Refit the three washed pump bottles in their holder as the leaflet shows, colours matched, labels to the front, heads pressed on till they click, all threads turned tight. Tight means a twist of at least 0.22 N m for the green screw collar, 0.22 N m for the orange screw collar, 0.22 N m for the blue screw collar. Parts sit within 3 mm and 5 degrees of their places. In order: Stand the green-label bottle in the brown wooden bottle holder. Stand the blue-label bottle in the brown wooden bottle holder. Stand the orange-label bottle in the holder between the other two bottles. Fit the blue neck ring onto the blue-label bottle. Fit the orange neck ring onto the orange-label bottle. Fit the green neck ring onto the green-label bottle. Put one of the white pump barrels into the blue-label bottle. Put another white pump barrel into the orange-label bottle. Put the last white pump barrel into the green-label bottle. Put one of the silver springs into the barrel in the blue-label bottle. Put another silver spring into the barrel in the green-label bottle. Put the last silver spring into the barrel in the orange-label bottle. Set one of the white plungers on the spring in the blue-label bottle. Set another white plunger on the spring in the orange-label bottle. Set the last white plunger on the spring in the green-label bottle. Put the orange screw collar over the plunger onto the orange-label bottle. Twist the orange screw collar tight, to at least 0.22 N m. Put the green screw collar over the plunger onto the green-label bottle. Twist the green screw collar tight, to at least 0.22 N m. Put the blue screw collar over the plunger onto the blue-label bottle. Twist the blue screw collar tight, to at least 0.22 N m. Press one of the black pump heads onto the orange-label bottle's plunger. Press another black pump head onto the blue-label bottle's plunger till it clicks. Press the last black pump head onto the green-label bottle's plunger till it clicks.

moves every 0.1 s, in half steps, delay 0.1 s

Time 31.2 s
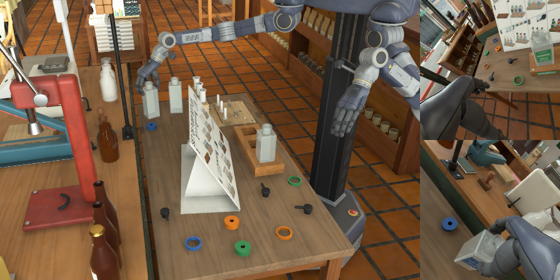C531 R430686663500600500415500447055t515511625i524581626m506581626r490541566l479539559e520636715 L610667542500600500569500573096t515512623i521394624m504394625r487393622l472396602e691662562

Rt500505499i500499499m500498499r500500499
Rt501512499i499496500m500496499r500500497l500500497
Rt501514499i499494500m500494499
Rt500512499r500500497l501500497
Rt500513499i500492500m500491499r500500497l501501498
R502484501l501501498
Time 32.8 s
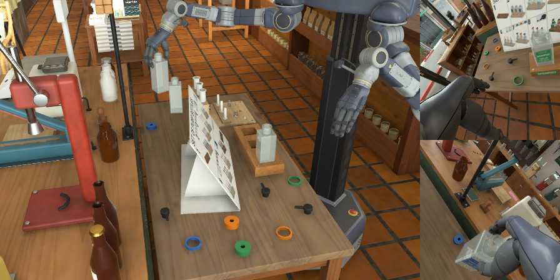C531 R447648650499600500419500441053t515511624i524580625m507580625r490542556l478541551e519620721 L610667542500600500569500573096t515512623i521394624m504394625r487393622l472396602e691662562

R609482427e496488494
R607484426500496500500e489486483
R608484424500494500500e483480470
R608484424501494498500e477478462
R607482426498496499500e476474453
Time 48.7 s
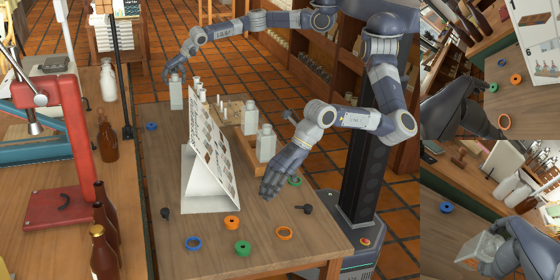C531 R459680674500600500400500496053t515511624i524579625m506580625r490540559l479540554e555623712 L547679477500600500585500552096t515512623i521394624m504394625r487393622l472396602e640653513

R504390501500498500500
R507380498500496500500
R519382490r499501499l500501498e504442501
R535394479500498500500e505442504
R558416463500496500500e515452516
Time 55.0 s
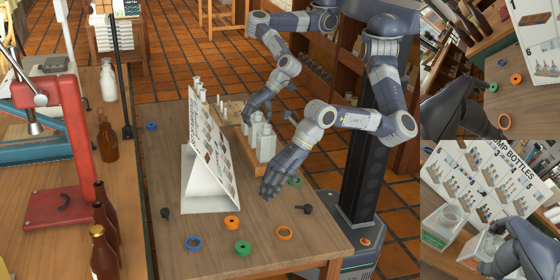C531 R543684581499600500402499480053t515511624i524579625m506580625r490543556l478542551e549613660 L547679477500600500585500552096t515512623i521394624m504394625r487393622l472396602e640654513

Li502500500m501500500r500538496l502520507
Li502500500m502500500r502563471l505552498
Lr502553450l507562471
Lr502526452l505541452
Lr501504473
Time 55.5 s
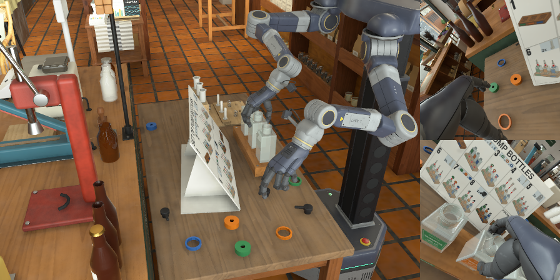C531 R543684581499600500402499480053t515511624i524579625m506580625r490543556l478542551e549613660 L547679477500600500585500552096t515512623i523394624m506394625r489459583l478458588e640654513

hold
Ll500499496
R503502503t500507500i500496500m500497500 Lt500492501i500511501m500508500r500500499l501499498
Rt500501500i500499500m500499500 L501498503500498500500t500488501i500515501m500512500
Rt500499500i500502500m500501500 Lt500488501i501513500m500512500
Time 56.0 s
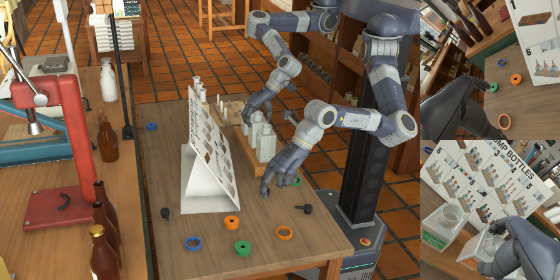C531 R543684581499600500402499480054t515511624i524580625m506580626r490543556l478542551e549613660 L547679477500600500585500552093t515508624i523402626m506398625r490460567l479461560e640654513

R501502503t500497500i500503500m500503500 Lt500488500i501510500m500512500
Rt500496500i500504500m500504500 Lt500494500i500505500m500510500
R501498503t500493500i500508500m500509500r500499502l500499501 Lt500494500i500504500m500505500
R501482503i500508500r500496504l501497503 Lt500495500i500502500l500500499
R501460503t500497500r500499505l501498505 Lt501482499i499509500m500507499r500500498l500500498
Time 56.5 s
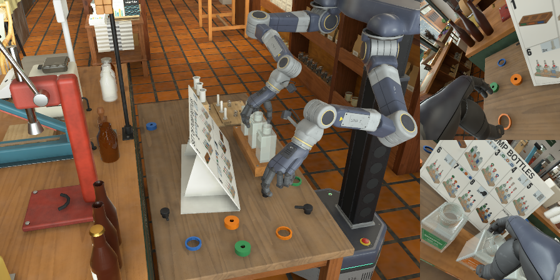C531 R543684581499600500402499480068t515505625i524587626m506587626r490543557l478541551e549613660 L547680477500600500585500553065t515494624i524414625m506413625r490460566l479461560e640654513

R503432503500498500500r500499503l500499503e500466506 Lt500496500i500503500m500503500r500500499l500500499
R501406503500494500500r500501504l500500502e500446517 Lt500503500i500498500m501500500r500500501
R495392509500486500500l500500502e500444530 Lr500500501l500500501
R486392521500476500500r500501503e499448551 L501498503m500498500
R467406539500472500500r500500502l501500502
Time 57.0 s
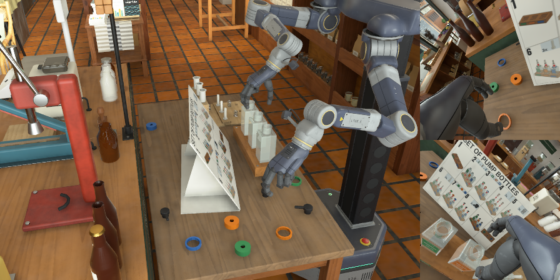C531 R542661582499600500404499473073t515503624i524591626m506590626r490541563l478539556e549603664 L547680477500600500585500553060t515490624i524415625m507415625r490460566l479461559e640654513

R446428561500470500500
R433444580500470500500r500499501l500500502
R428456593501470498500r500499501l500500502e510500619
R430460600501470498500e519506618
R436460607500470500500r500499501e526516609
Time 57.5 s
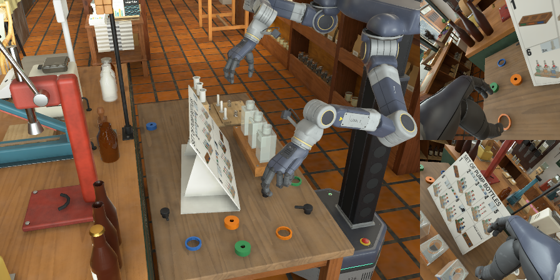C531 R525644601500600500415500447073t515503624i524591626m506590626r490541565l478539559e550597692 L547680477500600500585500553061t515491624i524415625m506415625r490460566l479461560e640654513

R445460612500468500500e532524601
R454460615500468500500e535530591
R464460619500470500500e537528579
R473462622500470500500e538526567
R483464617502470501500e538522558
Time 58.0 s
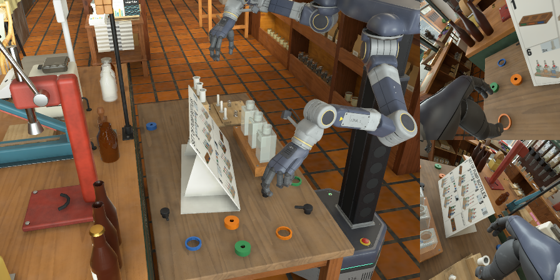C531 R512633633500600499434500425073t515503624i524591626m506590626r490540566l479539560e559603719 L547679477500600500585500553061t515491624i524415625m506415625r490460566l479461560e640654513

R490466609502472501500e531520543
R495472592502478501500e523514530
R496480569500484500500e517504519
R498488542500488500500
R500494519
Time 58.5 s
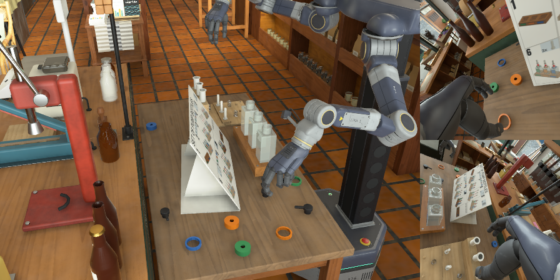C531 R509625657500600499452499413073t515503624i524591626m506590626r490540566l479539560e568607731 L547680477500600500585500553061t515491624i524415625m506415625r490460566l479461560e640654513

hold
hold
hold
hold
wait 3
B502502500
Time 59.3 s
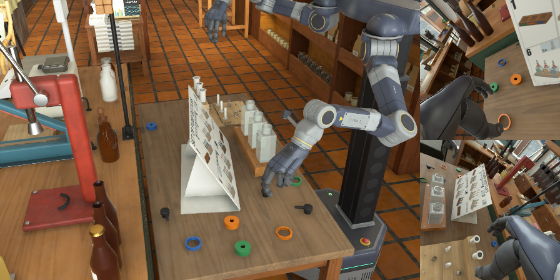C531 R509625658500600500453500412073t515503624i524591626m506590626r490540566l479539560e568607732 L547679477500600500585500553061t515491624i524415625m506415625r490460566l479461560e640654513

B509509500
R503500499 B519518500
B528527500
R495502485503500499500 B536534500
R497500490 B541539499
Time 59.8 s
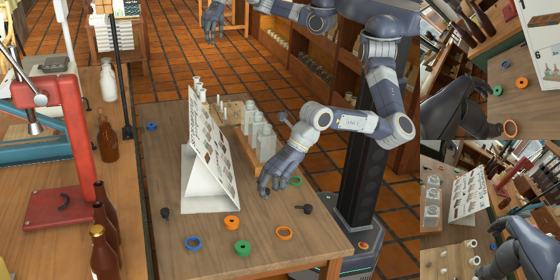C531 R504625651500600499453499412073t515503624i524591626m506590626r490540566l479539560e562608723 L542679470500600499585500553061t515491624i524415625m506415625r490460566l479461560e634654504

B543541499
B543542499
B541540500
B536535500
B530529500
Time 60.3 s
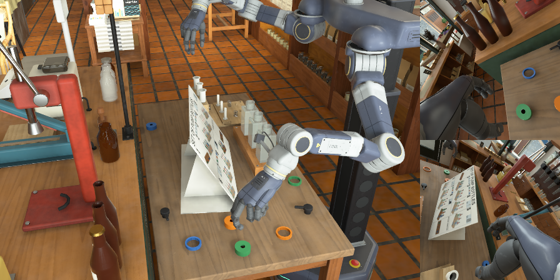C531 R485625623500600500453500412073t515503624i524591626m506590626r490540566l479539560e544607697 L522680442500600500585500553061t515491624i524415625m506415625r490460566l479461560e615654478

B522521499
B513512499
hold
hold
hold
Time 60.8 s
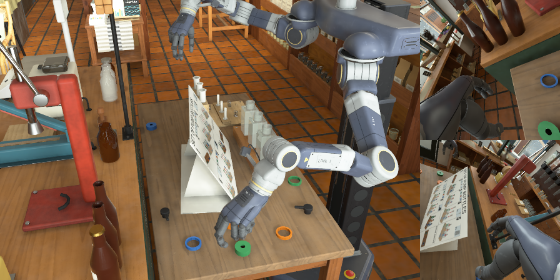C531 R476625611500600500452501412073t515503624i524591626m506590626r490540566l479539560e536607685 L513680430500600500585500553061t515491624i524415625m506415625r490460566l479461560e607654466

hold
hold
hold
hold
hold
